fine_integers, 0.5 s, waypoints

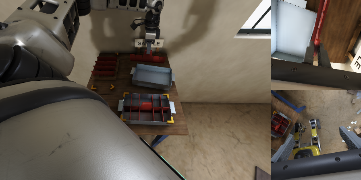R 338 -208 459, 0 0 -100, 0 -100 0, 110. L 528 343 137, 1 0 -100, 82 58 1, 11. Base. Head 42 54. Camera 94 50 465, 44 40 -81, 67 -74 0
33801,-20753,45871,-31407,9,12,11000,52768,34279,13722,14461,27854,102,1060,0,0,0,7385,9383

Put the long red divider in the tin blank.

33799,-20775,45854,-31407,9,-2,11000,47146,27661,13534,15653,27222,-42,0,-6,1,3,7377,9375
